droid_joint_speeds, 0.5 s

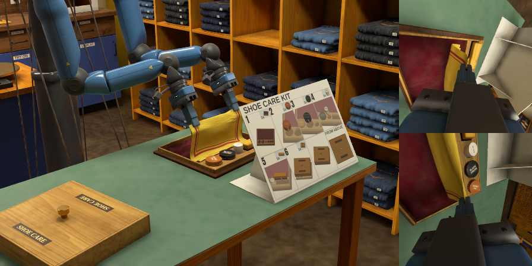R joints -34 3 101 -27 -84 -37, 501 -54 133, 51 -20 -84, 78 -30 54, 3. L joints -5 5 98 9 -71 74, 575 140 134, 51 -19 -84, 79 -30 54, 3. Torso joints 801. Base. Camera 1227 -1589 767, -39 85 -37, 91 41 -3

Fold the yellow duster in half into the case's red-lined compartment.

[-0.30, -0.18, -0.16, -0.28, 0.23, 0.47, 0.94, 0.10, -0.33, 0.01, 0.15, 0.46, -0.20, 0.95, 0.000, 0.000, 0.000, 0.000]
